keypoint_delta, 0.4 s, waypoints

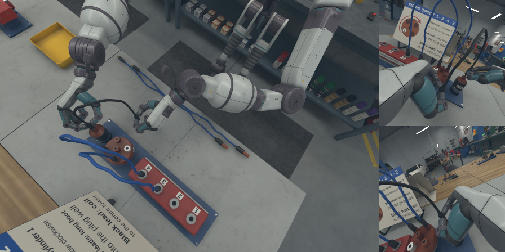R -298 580 192, 43 56 -71, -86 2 -50, 2, tips 25 41 134, 27 73 135, 9 56 78. L -154 617 244, -79 61 10, 12 0 99, 3, tips 25 -41 134, 27 -73 135, 9 -56 78. Base. Camera 719, 8 94 33, 100 -8 0

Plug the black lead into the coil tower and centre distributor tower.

R500502500496501497504501502t501511495i503489494m500500500 L500500500499500495500500504t501493497i501506497m500500500 B500500500
